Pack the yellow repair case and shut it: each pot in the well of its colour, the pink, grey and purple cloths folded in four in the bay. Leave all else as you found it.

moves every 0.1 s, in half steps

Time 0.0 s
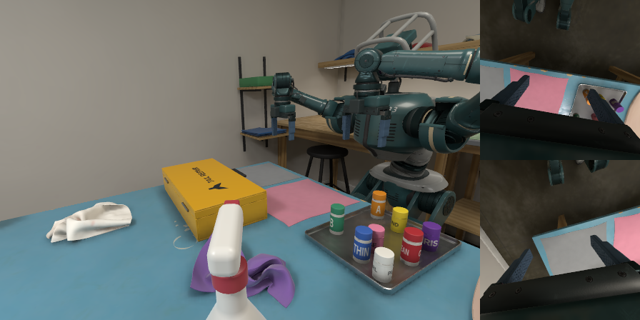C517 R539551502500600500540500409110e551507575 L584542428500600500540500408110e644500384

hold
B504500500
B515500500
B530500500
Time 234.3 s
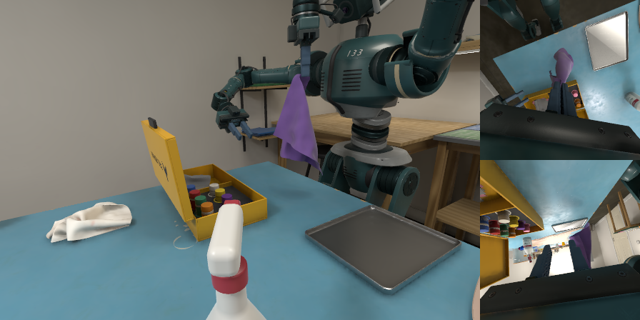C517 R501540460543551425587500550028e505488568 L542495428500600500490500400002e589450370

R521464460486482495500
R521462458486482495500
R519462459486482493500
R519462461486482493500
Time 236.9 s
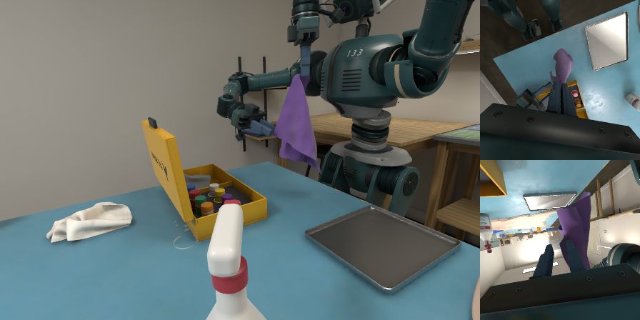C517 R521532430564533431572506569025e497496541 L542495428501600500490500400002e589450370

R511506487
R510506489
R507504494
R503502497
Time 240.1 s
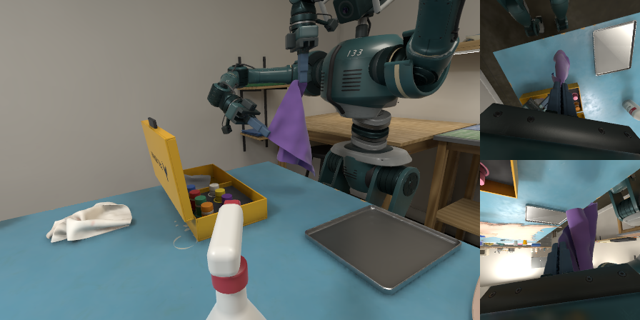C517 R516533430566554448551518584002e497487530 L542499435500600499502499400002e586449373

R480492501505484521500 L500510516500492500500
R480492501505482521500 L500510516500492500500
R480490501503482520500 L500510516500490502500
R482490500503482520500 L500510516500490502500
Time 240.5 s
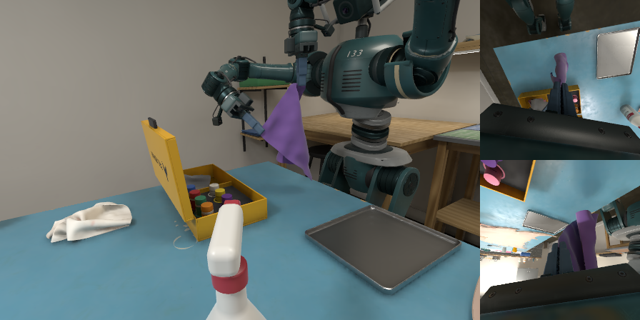C517 R512531430563566458537522590002e498481524 L542501438500600499509499400002e584448375

R482488500505484521500 L500510516500492500500
R482488500505484521500 L500510516500492500500e492490510
R482486502505484519500 L500510516500492500500e494490510
R484484502505482519500 L502510516500490500500e492492510
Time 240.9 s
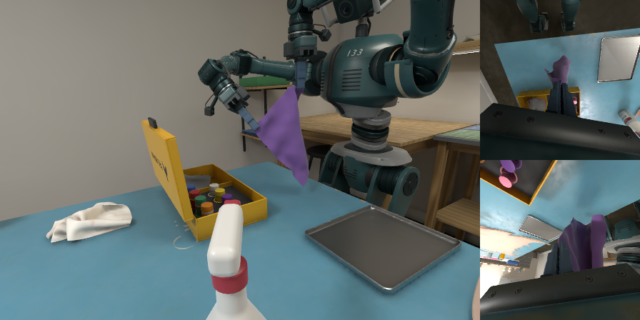C517 R508528430557576468522523595002e500476519 L542503442500600499515499401002e582447378

R484484502503482522500 L500510516502490500500e492496510
R486484501503482522500 L499510515502492500500
R488484501505484521500 L500510516500492500500
R488482503505484519500 L500510516500490500500
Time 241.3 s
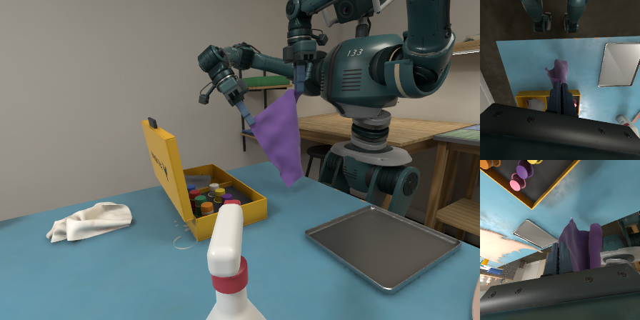C517 R505525431547585478506522597002e502470514 L543505445500600500522500402002e580446380

R489482505505484519500 L500510516500490500500
R489484505505484521500 L500510516500492500500
R491484504503482522500 L500510516500492500500
R493484504503482520500 L499510515500490500500
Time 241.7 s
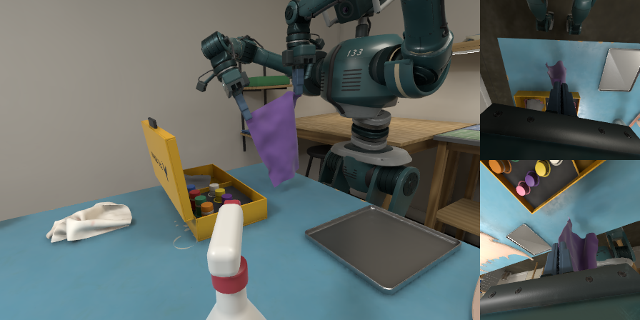C517 R503521432538591485493519598002e504465511 L543507448500600499527499404002e578445383

R493484506505482519500 L500510516500490500500
R493482506505484519500 L500510516500492500500
R495484505505484519500 L500510516500492502500
R496484507505482521500 L500510516500492502500
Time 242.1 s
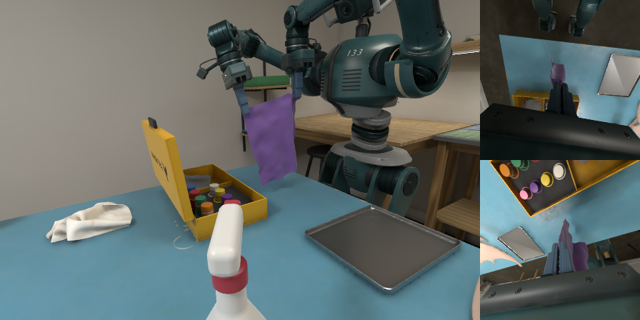C517 R501517433524597492476514596002e507460509 L543510452500600499535499406002e576445385

R496486507505484519500 L501508514500490500500
R497488507502486518500 L501508514500492500500
R497490507502486516500 L499508515500492500500
R497490507503488514500 L499506513500494500500
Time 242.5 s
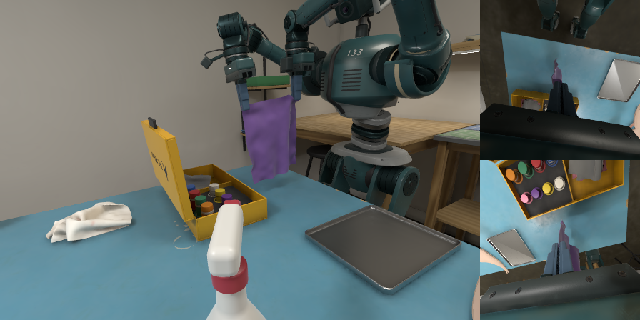C517 R500515434511599497464507593002e509455510 L543512455500600499541499409002e574444388

R497492507503488514500 L500506510502494500500
R499494506503490512500 L500506508
R499494504502492510500 L499506506500496500500
R499494502502494508500 L499504506
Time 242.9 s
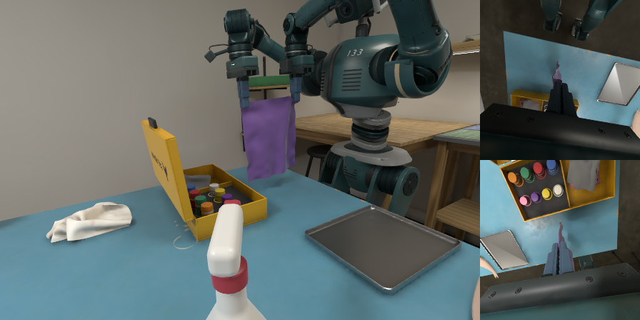C517 R500513436502600499457502590002e511453510 L543513457500600500544500410002e573444389

R500496502501496506500 L501502504500498500500
L500500502500498500500
R500500500
hold
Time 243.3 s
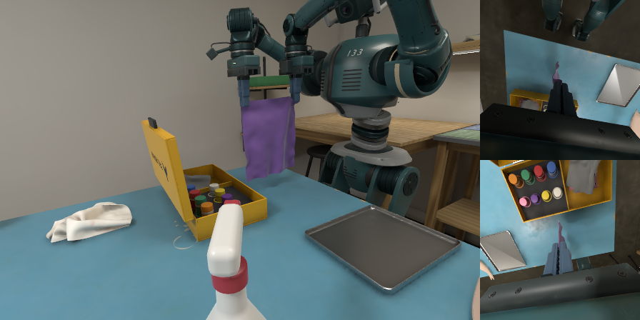C517 R500513436500600500455500589002e511452510 L543513458500600499545500411002e573444390

hold
hold
hold
hold
